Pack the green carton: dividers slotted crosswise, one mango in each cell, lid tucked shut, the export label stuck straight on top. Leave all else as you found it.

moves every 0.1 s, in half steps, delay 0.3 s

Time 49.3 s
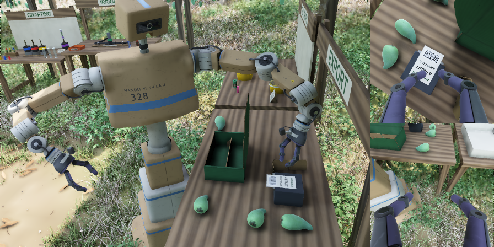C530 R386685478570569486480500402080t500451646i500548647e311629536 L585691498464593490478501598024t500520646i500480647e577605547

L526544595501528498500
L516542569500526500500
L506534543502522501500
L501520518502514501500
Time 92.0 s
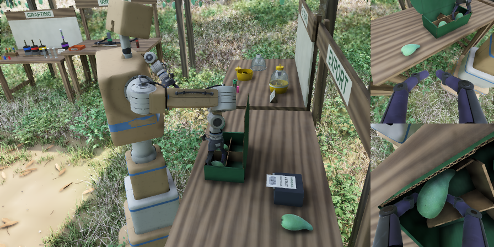C530 R516721532497599489574510566055t500464646i500535647e523619498 L473685655550569448428500431014t500515646i500485647e385635683

Ri500503500
hold
hold
hold
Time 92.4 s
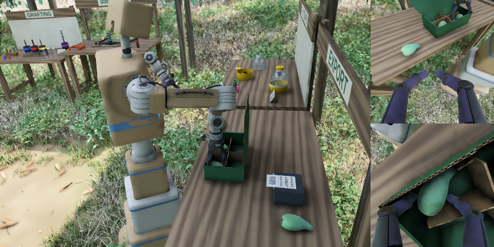C530 R516721532497599488574510566063t500459646i500539647e523619498 L473685655550569448428500431014t500515646i500485647e385635683

R498470499e503476502
R498442499e507454495
R498420499
R498418496500502503500
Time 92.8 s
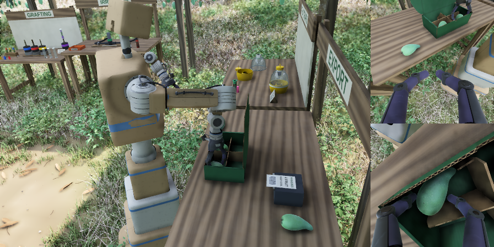C530 R516719532497599488574510566064t500459646i500540646e523617498 L473685655550569448428500431014t500515646i500485647e385635683

R497424485508510506500
R493438467516520512500
R492454440520528513500
R489466417523532513500
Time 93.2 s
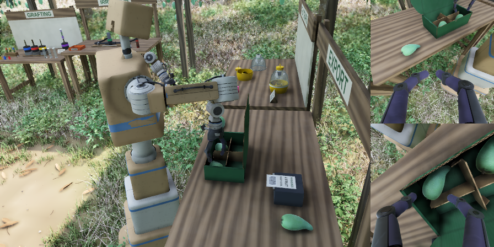C530 R516703532495599491576510564064t500459646i500540646e525606492 L473685655550569448428500431014t500515646i500485647e385635683

R490482397521532512500e462494339
R494492388520532511500e440502337
R504500383519534508500e419510348
R514504383516538505500
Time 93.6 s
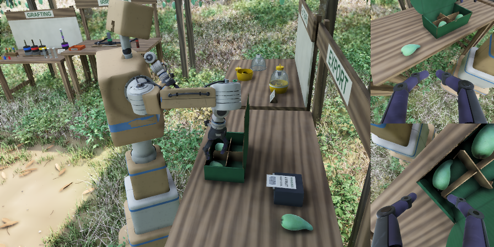C530 R514696517487599508587508549064t500459646i500540646e521603463 L473685655550569448428500431014t500515646i500485647e385635683

R529502393512538502500
R539504403510538500500
R552500416508540499500
R561498423506540499500
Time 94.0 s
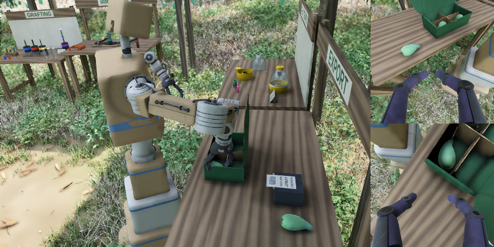C530 R517696494487596523596507526064t500459646i500540646e503606435 L473685655550569448428500431014t500515646i500485647e385634683

R565496431504540498500
R566494440502540497500
R568494444502540497500
R568494447500540497500
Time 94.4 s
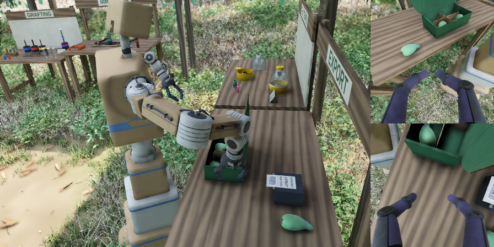C530 R530697478495595531600506498064t500459646i500540646e494607427 L473685655550569448428500431014t500515646i500485647e385634683

R568492450501540496500
R567492451501540496500
R564492449504540495500
R558494446505540494500
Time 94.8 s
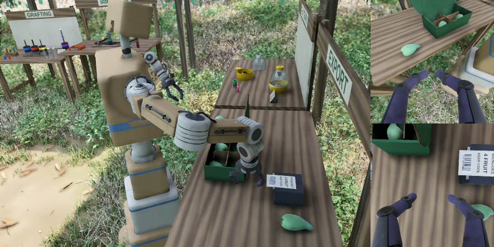C530 R544696467506594533595505470064t500459646i500540646e493607427 L473685655550569448428500431014t500515646i500485647e385634683

R552494447506540492500
R545498446506540492500
R540500447506540489500
R534506451507538488500
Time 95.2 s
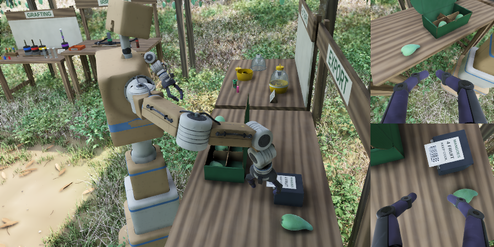C530 R557695456518593533583504445064t500459646i500540646e494608427 L473685655550569448428500431014t500515646i500485647e385634683

R528514456507538488500
R526522462507536485500
R524534470508536483500
R521542483508534483500
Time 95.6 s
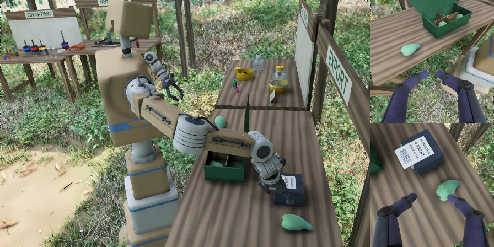C530 R566697446533589531565502424064t500459646i500540646e491610426 L473685655550569448428500431014t500515646i500485647e385634683

R517544495506528487500
R512540502503522487500
R506524502
R499506502500504497500
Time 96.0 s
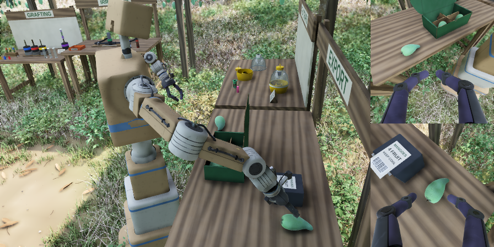C530 R571705442548584526546501411064t500459646i500540646e490614425 L473685655550569448428500431014t500515646i500485647e385634683

R499496502
hold
R497498500
hold
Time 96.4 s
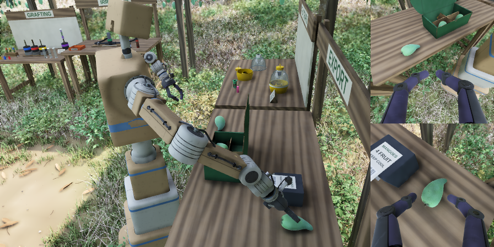C530 R572708442552582523541500409064t500459646i500540646e489617425 L473685655550569448428500431014t500515646i500485647e385634683

hold
R498498503
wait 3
R504518501t500492500i500508500
R512538504500502500500
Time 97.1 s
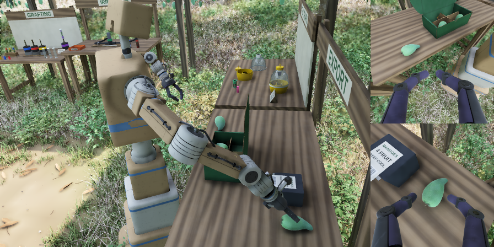C530 R572708442552582523541500409064t500459646i500540646e489617425 L473685655550569448428500431014t500515646i500485647e385634683

R515550507t500494500
R515548507e519546528
R513542506e514546527
R509538505
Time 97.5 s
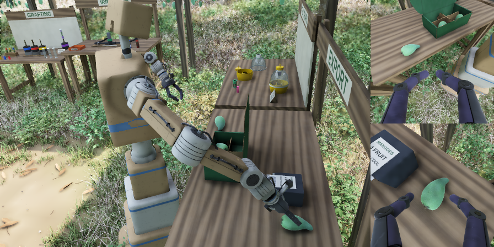C530 R574715443552582523540500409078t500452646i500547647e493622429 L473685655550569448428500431014t500515646i500485647e385634683

R506522502
hold
hold
hold
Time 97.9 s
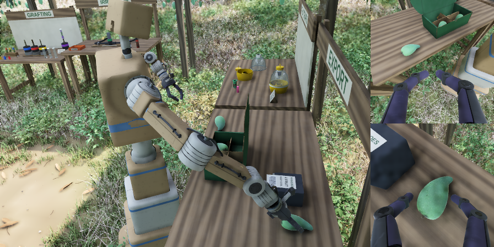C530 R577723444552582523540500409079t500451646i500547646e496630434 L473685655550569448428500431014t500515646i500485647e385635683

hold
hold
R500496500
hold
R500496500
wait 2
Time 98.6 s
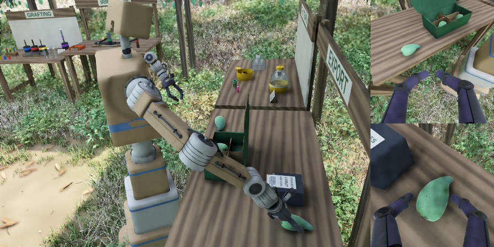C530 R577723444552582523540500408079t500451646i500547646e496630434 L473685655550569448428500431014t500515646i500485647e385635683

Rt500505500i500495500
hold
Rt500505500i500495500
Ri500495500
Rt500504500i500495500
Rt500504500i500495500
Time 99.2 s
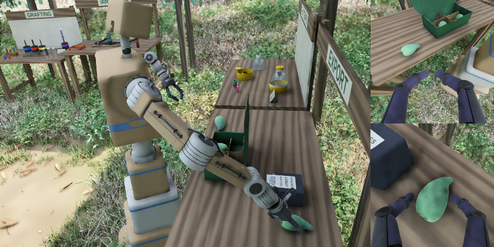C530 R577723444552582523540500408071t500456646i500544646e496630434 L473685655550569448428500431014t500515646i500485647e385635683

Rt500504500i500495500
Rt500505500i500495500
Rt500505500i500499500
Rt500501500i500499500
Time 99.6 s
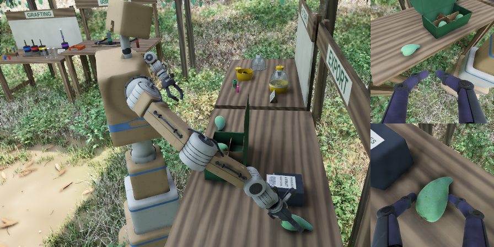C530 R577723444552582523540500408063t500460646i500539647e496630434 L473685655550569448428500431014t500515646i500485647e385635683

Rt500504499i500492499
Rt500508498i500484497
Rt500512498i500480496
hold
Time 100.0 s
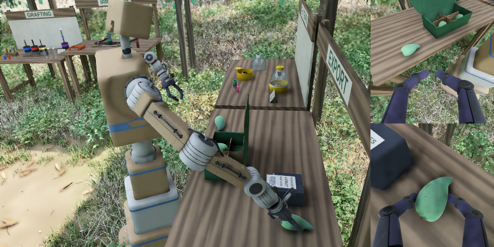C530 R577723444552582523540500408058t500463646i500538647e496630434 L473685655550569448428500431014t500515646i500485647e385635683

R497496500t500513498i500481496
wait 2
R497480500500498500500
R497464500500494500500e492488488
R497460500499484502500e498488493
R492466501498474503500e506490499
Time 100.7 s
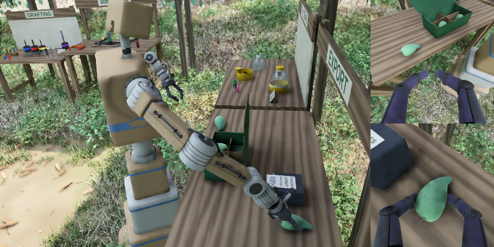C530 R577723444552582523540500409053t500465646i500535646e496629433 L473685655550569448428500431014t500515646i500485647e385635683

R488466506496468505500
R484464508496464505500
R478462511496464505500
R473460514495464506500
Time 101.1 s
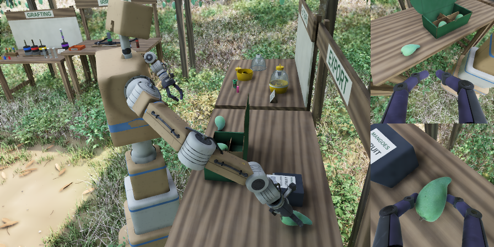C530 R576716444548583528552499415053t500465646i500535646e495626432 L473685655550569448428500431014t500515646i500485647e385635683

R465460518492464507500
R461458520493462505500
R455460521493464505500
R451460523493464505500
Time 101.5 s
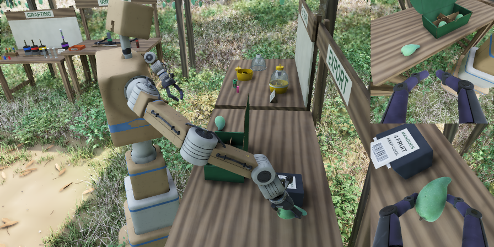C530 R572709447536586536572499431053t500465646i500535646e497621431 L473685655550569448428500431014t500515646i500485647e385635683

R447462522492462504500
R447464522492462504500
R447468522493464502500
R447470522495464503500
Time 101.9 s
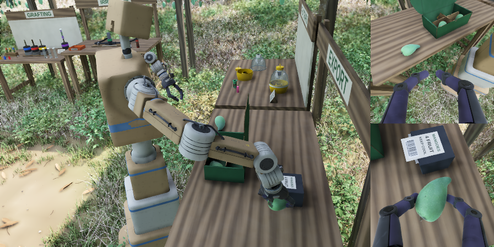C530 R562701451524589539588498452053t500465646i500535646e494615428 L473685655550569448428500431014t500515646i500485647e385635683

R445472520496462502500
R447472519496462502500
R448472517494462501500
R454474517494466501500
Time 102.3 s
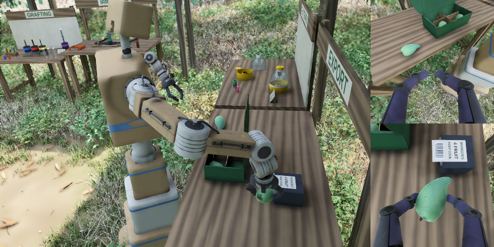C530 R552696455512591539597498476053t500465646i500535646e491612426 L473685655550569448428500431014t500515646i500485647e385635683

R460478514497472500500
R470484509499478502500
R482490506
R492494504500496500500
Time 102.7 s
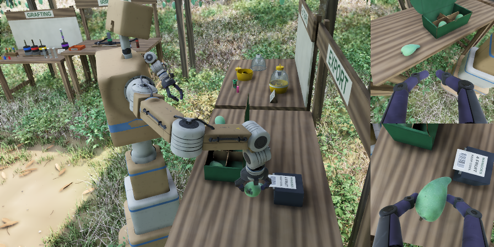C530 R541691458502593537600497501053t500465646i500535646e489610424 L473685655550569448428500431014t500515646i500485647e385635683

hold
hold
hold
hold
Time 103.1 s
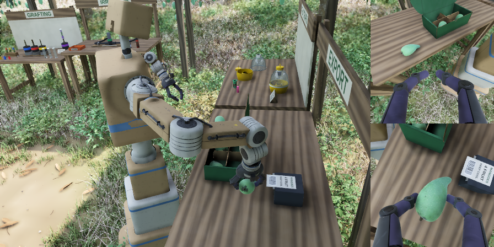C530 R538690460499593537600497509053t500465646i500535646e488610424 L473685655550569448428500431014t500515646i500485647e385635683

hold
R499498502
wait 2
R497496500
hold
B500502499
B501508496
B503516491
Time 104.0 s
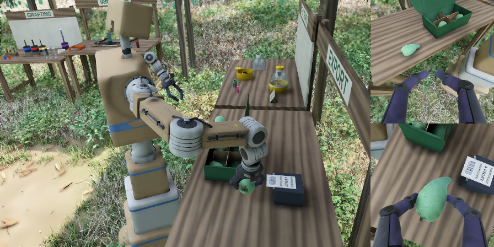C530 R538690460499593537600497509053t500465646i500535646e488610424 L473685655550569448428500431014t500515646i500485647e385635683

B504524485
B506532480
B507541475
B509549471
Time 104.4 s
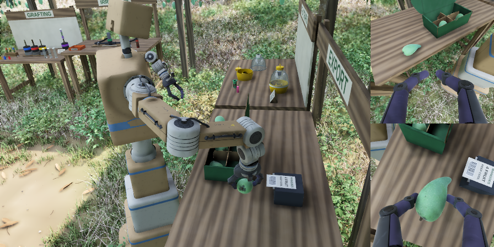C530 R536690463500593537600497507053t500465646i500535646e485610428 L475685659548569447426500432014t500515646i500485647e387635690

B510554467
B512560463
B512564461
B513570458
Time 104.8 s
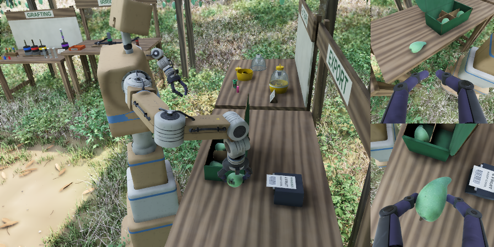C530 R526690474503593537600497498053t500465646i500535646e473610443 L482685674544569443421500439014t500515646i500485647e397635712

B514572457
B514574456
B514573456
B514572456
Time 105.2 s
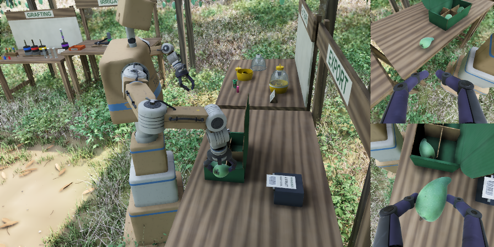C530 R514690491507593536599497487053t500465646i500535646e458610467 L494685695537569438414500448014t500515646i500485647e414635743

B514571457
B513569458
B512565461
B512561463
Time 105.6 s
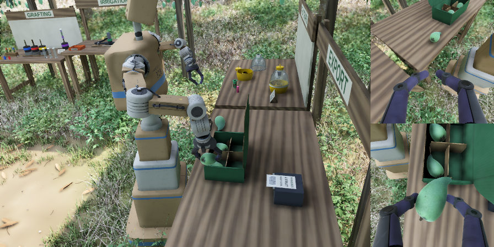C530 R504690511512593535597497474053t500465646i500535646e445610494 L509685716529569434409500460014t500515646i500485647e436635773

B511555467
B509549470
B507541475
B506534479
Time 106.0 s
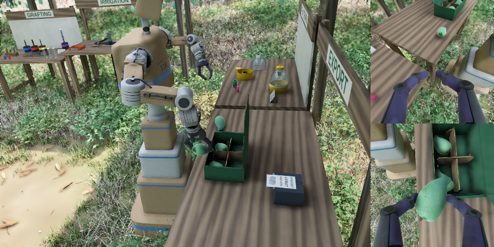C530 R497690529516593533593497464053t500465646i500535646e436610519 L524685733522569431405500470014t500515646i500485647e458635797

B504525485
B503518489
hold
hold
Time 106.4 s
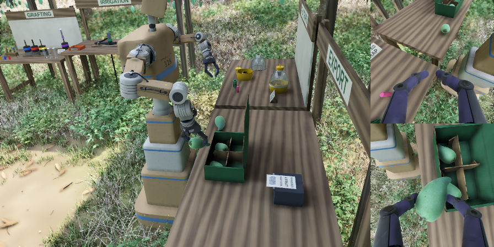C530 R494690540518593532591497458053t500465646i500535646e433610533 L534685741517569430403500476014t500515646i500485647e471635809

hold
hold
hold
hold
